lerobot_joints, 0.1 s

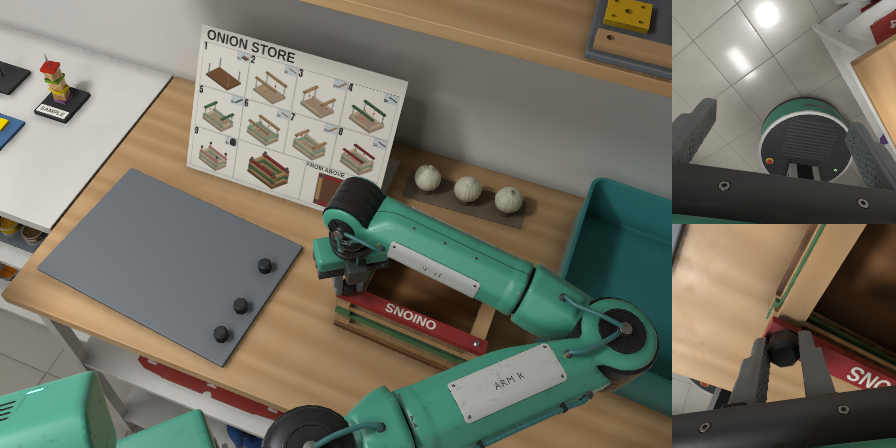R joints 92 95 -86 133 -86 94 49, 362 -436 133, 0 0 -100, -19 -98 0, 25. L joints 101 42 -90 88 98 -97 46, 646 251 211, 0 0 -100, 0 -100 0, 110. Torso joints 612. Base. Camera -114 -180 1060, 52 -25 -81, -40 -91 2
{"right_j1.pos": 91.8, "right_j2.pos": 94.7, "right_j3.pos": -86.0, "right_j4.pos": 133.1, "right_j5.pos": -86.2, "right_j6.pos": 94.1, "right_j7.pos": 49.2, "right_grip.pos": 22, "left_j1.pos": 101.1, "left_j2.pos": 42.1, "left_j3.pos": -90.4, "left_j4.pos": 88.0, "left_j5.pos": 97.9, "left_j6.pos": -97.2, "left_j7.pos": 46.4, "left_grip.pos": 100, "t1.pos": 612.5, "forward.pos": 0.0, "left.pos": 0.0, "turn_left.pos": 0.0}

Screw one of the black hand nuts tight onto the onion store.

{"right_j1.pos": 90.0, "right_j2.pos": 94.6, "right_j3.pos": -84.5, "right_j4.pos": 133.1, "right_j5.pos": -86.1, "right_j6.pos": 94.1, "right_j7.pos": 78.2, "right_grip.pos": 0, "left_j1.pos": 101.1, "left_j2.pos": 42.1, "left_j3.pos": -90.4, "left_j4.pos": 88.0, "left_j5.pos": 97.9, "left_j6.pos": -97.3, "left_j7.pos": 46.4, "left_grip.pos": 100, "t1.pos": 612.4, "forward.pos": 0.0, "left.pos": 0.0, "turn_left.pos": 0.0}
